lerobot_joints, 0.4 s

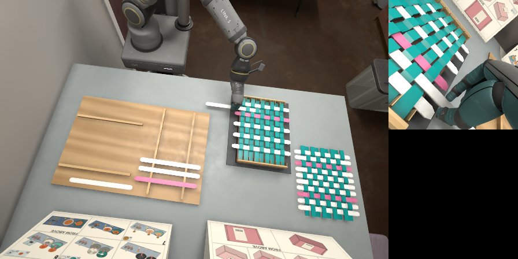R joints -73 32 -13 92 -41 46 90, 375 407 39, 5 -1 -100, 100 -1 5, 5, tips 13 27 104, 13 53 106, 5 37 61. Torso joints 476. Base. Camera 717 257 690, -33 1 -94, -10 99 5
{"j1.pos": -73.3, "j2.pos": 32.0, "j3.pos": -13.0, "j4.pos": 91.7, "j5.pos": -41.5, "j6.pos": 46.2, "j7.pos": 90.2, "grip.pos": 6, "thumb_x.pos": 12.9, "thumb_y.pos": 27.3, "thumb_z.pos": 104.5, "index_x.pos": 12.7, "index_y.pos": 53.3, "index_z.pos": 105.5, "middle_x.pos": 5.2, "middle_y.pos": 36.8, "middle_z.pos": 61.0, "t1.pos": 475.9, "forward.pos": 0.0, "left.pos": 0.0, "turn_left.pos": 0.0}

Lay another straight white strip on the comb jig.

{"j1.pos": -73.3, "j2.pos": 31.9, "j3.pos": -13.0, "j4.pos": 91.7, "j5.pos": -41.5, "j6.pos": 46.1, "j7.pos": 90.3, "grip.pos": 14, "thumb_x.pos": 12.8, "thumb_y.pos": 22.6, "thumb_z.pos": 104.5, "index_x.pos": 12.8, "index_y.pos": 58.0, "index_z.pos": 105.5, "middle_x.pos": 5.0, "middle_y.pos": 36.6, "middle_z.pos": 61.3, "t1.pos": 475.9, "forward.pos": 0.0, "left.pos": 0.1, "turn_left.pos": 0.0}
